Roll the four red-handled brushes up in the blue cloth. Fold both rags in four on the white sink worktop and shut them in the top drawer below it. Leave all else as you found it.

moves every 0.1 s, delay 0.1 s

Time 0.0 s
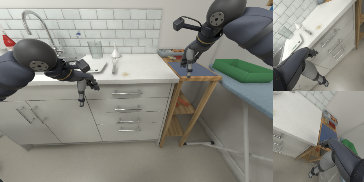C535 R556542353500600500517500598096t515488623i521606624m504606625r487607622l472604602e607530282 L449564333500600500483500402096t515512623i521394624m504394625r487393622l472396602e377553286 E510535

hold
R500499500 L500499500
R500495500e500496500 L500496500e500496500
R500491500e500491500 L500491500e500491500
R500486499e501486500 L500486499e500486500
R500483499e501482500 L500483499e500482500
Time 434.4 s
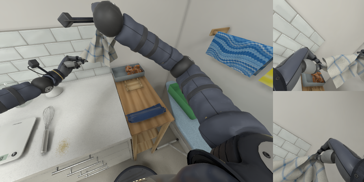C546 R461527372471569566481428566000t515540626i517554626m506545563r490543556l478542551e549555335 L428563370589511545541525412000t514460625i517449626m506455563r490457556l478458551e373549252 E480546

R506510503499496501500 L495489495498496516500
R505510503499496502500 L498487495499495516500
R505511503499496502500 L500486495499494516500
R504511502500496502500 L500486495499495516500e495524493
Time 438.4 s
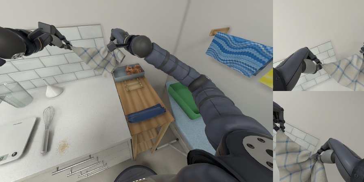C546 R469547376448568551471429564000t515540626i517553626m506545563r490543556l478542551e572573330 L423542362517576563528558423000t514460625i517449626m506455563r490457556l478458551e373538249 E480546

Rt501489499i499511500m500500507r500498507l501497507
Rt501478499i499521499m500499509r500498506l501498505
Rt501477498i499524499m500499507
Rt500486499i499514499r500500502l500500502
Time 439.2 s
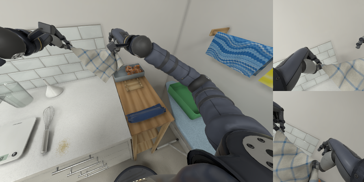C546 R469547376448568551471429564027t515518625i515576625m506543574r490541564l478539558e572573330 L423542362517576563528558423000t514460625i517449626m506455563r490457556l478458551e373538250 E480546

Rr500499501
Rr500499501
hold
hold
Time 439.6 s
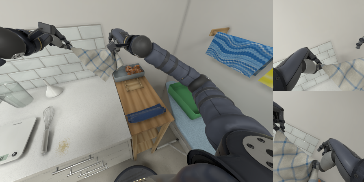C546 R469547376448568551471429564026t515518624i515575626m506544574r490540566l478539560e572573330 L423542362517576563528558423000t514460625i517449626m506455563r490457556l478458551e373538250 E480546

hold
hold
hold
hold
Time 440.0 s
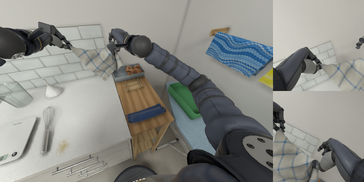C546 R469547376448568551471429564026t515518624i515575626m506544574r490540566l478539560e572573330 L423542362517576563528558423000t514460625i517449626m506455563r490457556l478458551e373538250 E480546

hold
hold
hold
hold
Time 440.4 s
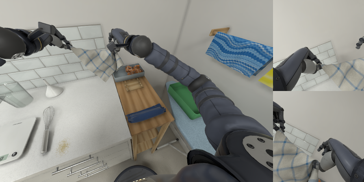C546 R469547376448568551471429564026t515518624i515575626m506544574r490540566l478539560e572573330 L423542362517576563528558423000t514460625i517449626m506455563r490457556l478458551e373538250 E480546

hold
R509503496498499501500
R518507492496497503500
R523510491494496504500
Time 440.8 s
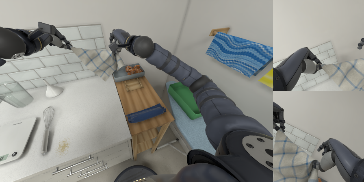C546 R471549375446568549471430565026t515518624i515575626m506544574r490540566l478539560e574573330 L423542362517576563528558423000t514460625i517449626m506455563r490457556l478458551e374538249 E480546

R522511491493496505500
R516515493492495506500
R510520496491494507500
R507524498489494508500
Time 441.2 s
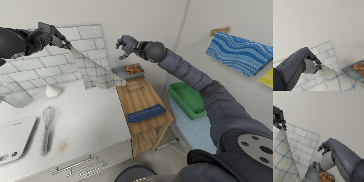C546 R479556371436568536472436571026t515518624i515575626m506544574r490540566l478539560e587578323 L423542362517576563528558423000t514460625i517449626m506455563r490457556l478458551e373538250 E480546

R505526499488493508500
R505526499488493509500
R505526498489493509500
R505526498489493509500
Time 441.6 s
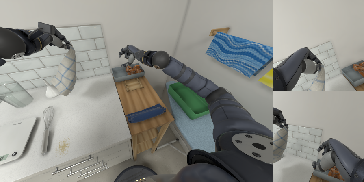C546 R481565370426565519472444578026t515518624i515575626m506544574r490540566l478539560e592582319 L423542362517576563528558423000t514460625i517449626m506455563r490457556l478458551e373538249 E480546

R504524499489493508500e514501490
R504522499491494507500e512499492
R504520499492495506500e510499493
R503518499492496506500e508499494
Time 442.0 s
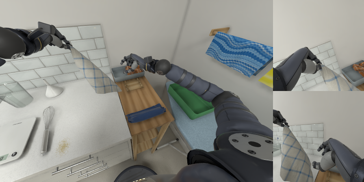C546 R482575368418557503470453583026t515518624i515575626m506544574r490540566l478539560e598583314 L423542362517576563528558423000t514460625i517449626m506455563r490457556l478458551e373538249 E480546

R503515499493496505500e506498496
R502509499496498503500e503499498 L500500500
hold
hold
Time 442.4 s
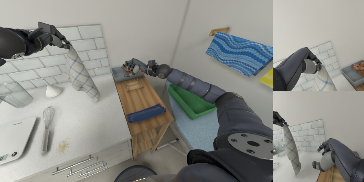C546 R483580368415552495469458585026t515518624i515575626m506544574r490540566l478539560e600583312 L423542362517576563528558423000t514460625i517449626m506455563r490457556l478458551e373538250 E480546

hold
hold
hold
hold
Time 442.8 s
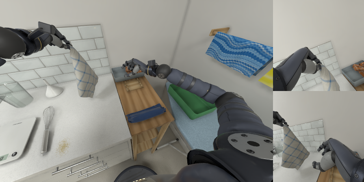C546 R483580368415552495469458585026t515518624i515575626m506544574r490540566l478539560e601583312 L423542362517576563528558423000t514460625i517449626m506455563r490457556l478458551e373538250 E480546

hold
hold
hold
hold
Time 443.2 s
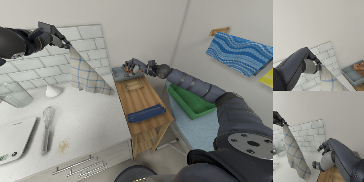C546 R483580368415552495469458585026t515518624i515575626m506544574r490540566l478539560e600583312 L423542362517576563528558423000t514460625i517449626m506455563r490457556l478458551e373538250 E480546

hold
hold
hold
hold
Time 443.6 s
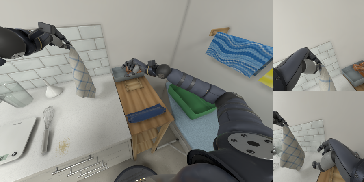C546 R483580368415552495469458585026t515518624i515575626m506544574r490540566l478539560e600583312 L423542362517576563528558423000t514460625i517449626m506455563r490457556l478458551e373538250 E480546

hold
hold
hold
hold
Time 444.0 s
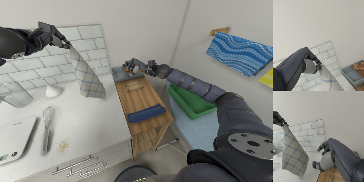C546 R483580368415552495469458585026t515518624i515575626m506544574r490540566l478539560e600583312 L423542362517576563528558423000t514460625i517449626m506455563r490457556l478458551e373538250 E480546

hold
hold
hold
hold
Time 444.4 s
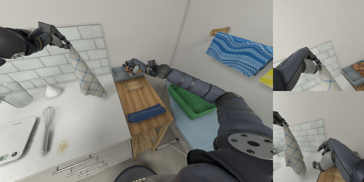C546 R483580368415552495469458585026t515518624i515575626m506544574r490540566l478539560e600583312 L423542362517576563528558423000t514460625i517449626m506455563r490457556l478458551e373538250 E480546

hold
hold
hold
hold
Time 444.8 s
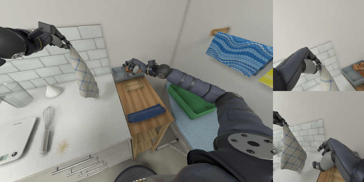C546 R483580368415552495469458585026t515518624i515575626m506544574r490540566l478539560e600583312 L423542362517576563528558423000t514460625i517449626m506455563r490457556l478458551e373538250 E480546

hold
hold
hold
hold
